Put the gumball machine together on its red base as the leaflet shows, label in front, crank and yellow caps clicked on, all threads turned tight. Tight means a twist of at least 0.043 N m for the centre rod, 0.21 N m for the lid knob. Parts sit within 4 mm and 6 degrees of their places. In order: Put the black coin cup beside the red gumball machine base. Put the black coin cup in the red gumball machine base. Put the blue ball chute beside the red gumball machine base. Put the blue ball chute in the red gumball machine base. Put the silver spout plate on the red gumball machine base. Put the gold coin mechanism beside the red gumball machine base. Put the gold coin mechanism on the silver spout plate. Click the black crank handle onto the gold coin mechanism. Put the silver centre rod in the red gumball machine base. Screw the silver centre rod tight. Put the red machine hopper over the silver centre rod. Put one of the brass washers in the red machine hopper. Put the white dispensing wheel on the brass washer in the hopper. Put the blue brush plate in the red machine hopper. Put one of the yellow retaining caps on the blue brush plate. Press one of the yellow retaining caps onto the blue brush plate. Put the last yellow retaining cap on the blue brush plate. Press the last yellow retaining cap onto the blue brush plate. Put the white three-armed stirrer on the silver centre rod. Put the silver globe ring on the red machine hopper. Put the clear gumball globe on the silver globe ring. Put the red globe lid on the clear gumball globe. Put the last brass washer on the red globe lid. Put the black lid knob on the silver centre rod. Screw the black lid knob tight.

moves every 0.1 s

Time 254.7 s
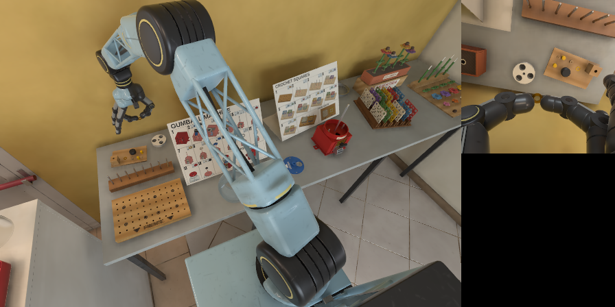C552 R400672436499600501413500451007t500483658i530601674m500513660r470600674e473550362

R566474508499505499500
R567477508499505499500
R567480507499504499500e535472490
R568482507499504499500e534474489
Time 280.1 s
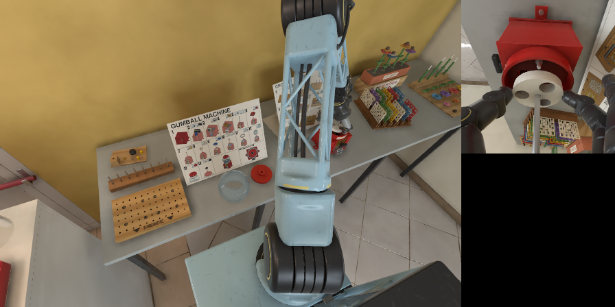C552 R626691444541590517463500593073t500450676i530599675m500546678r470599675e539545378

R500489499
R500483499t500499500m500501500
R498478499t500498500
R492473497t500497500i500506497m500504500r500506497
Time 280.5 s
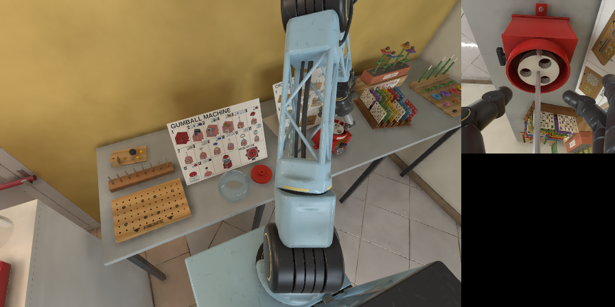C552 R625683444541590517463500593075t500449676i530600675m500547678r470600675e537542375

R484472493i500514491r500514491
R478474492i500514491
R478479491i500512491r500516488
R486489494i500513490r500512490
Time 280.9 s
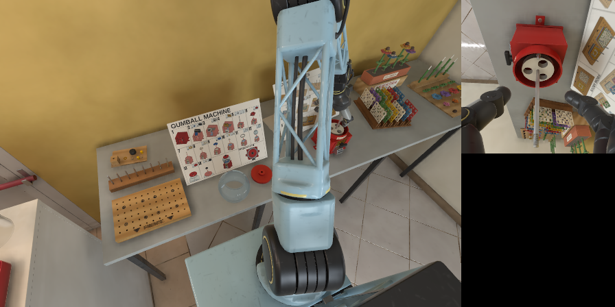C552 R617674441540590517462499593080t500447676i530615665m500551678r470616664e531534368

R495496498i500510492r500510492
Ri500507494r500506495
Ri500503497
R500501500t500501500m500498500
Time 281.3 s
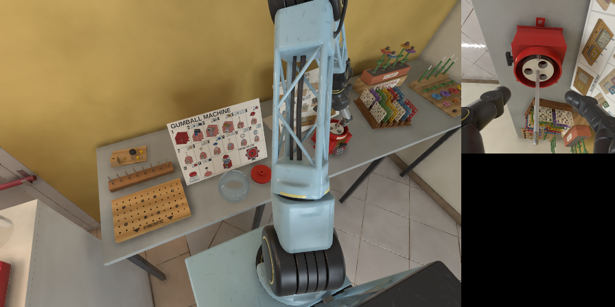C552 R617673440541590517463500593081t500447676i530624658m500551678r470624657e529533367

R505507502t500505500m500495500
R510514504t500508500m500491500
R514519505t500511500m500489500
R514519505t500501500m500499500
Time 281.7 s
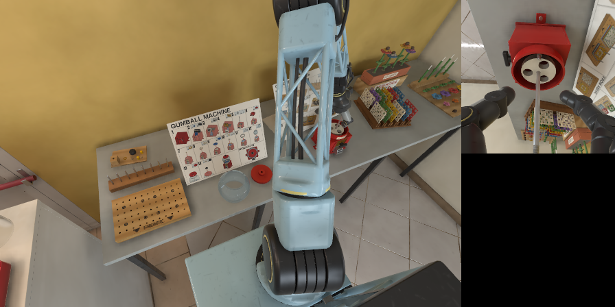C552 R621679442541590516463500593064t500455676i530624657m500542678r470624657e532537370

R513519505t500509499i500497503m500487498r500498502
R512518504t500502500i500501500m500498500r500501499e510514513
R510520503t500505500m500496500
R507520503t500507499i500499500m500491499r500499500
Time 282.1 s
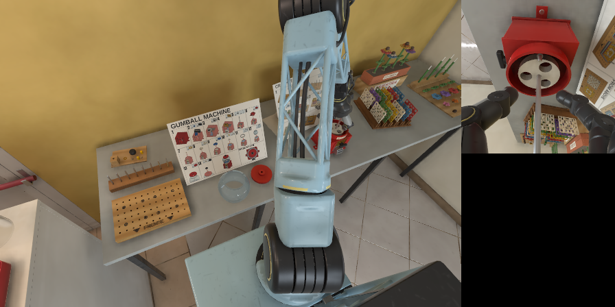C552 R626687444541590516463500593055t500459676i530624658m500537678r470624657e537543376

R503520501t500517496i500496504m500475493r500494505
R501516500t500501500i500502498m500499500r500501499
R500509499t500497501m500509502
hold
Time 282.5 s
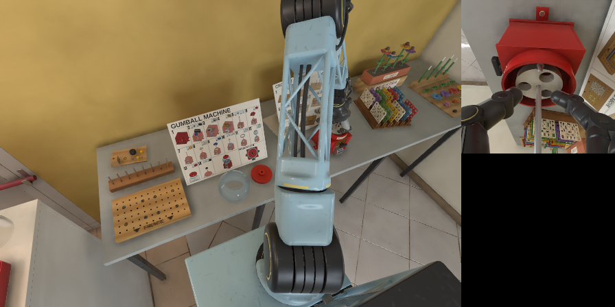C552 R626693444541590516463500593046t500464675i530624658m500532677r470624657e539547379

R500500500
hold
hold
R500501500
hold
